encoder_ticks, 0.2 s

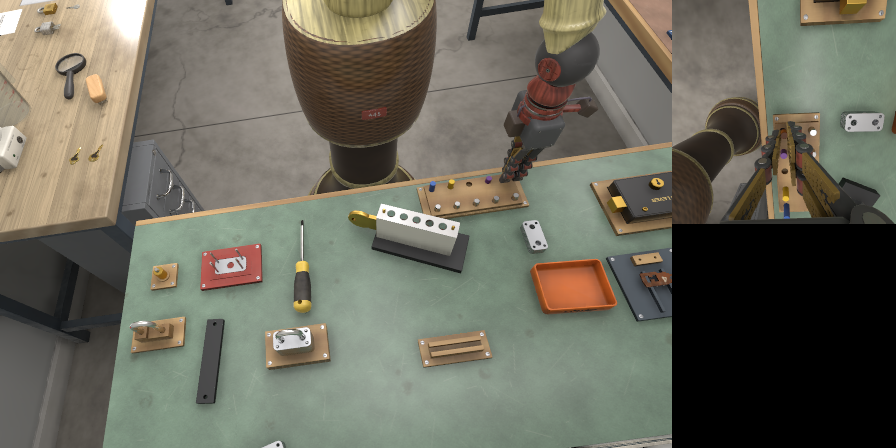R joints -30 31 16 115 0 18 122, 447 240 48, 0 -1 -100, 100 -4 0, 9. Torso joints 347. Base. Camera 902 -129 753, -50 0 -87, 15 98 -9
1708,2405,2233,3351,2043,2251,3440,9,347,0,0,2048

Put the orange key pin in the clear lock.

1719,2360,2217,3368,2043,2296,3429,0,347,0,0,2048
